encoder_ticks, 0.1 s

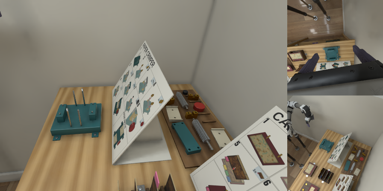R joints -115 101 55 128 58 109 158, 438 233 365, 0 0 -100, 0 100 0, 110. Torso joints 682. Base. Camera 709 -382 480, 27 78 -57, 96 -28 7
737,3199,2669,3502,2707,3291,3849,110,682,0,0,2048

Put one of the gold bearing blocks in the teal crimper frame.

737,3199,2669,3501,2707,3292,3850,110,682,48,-32,2048
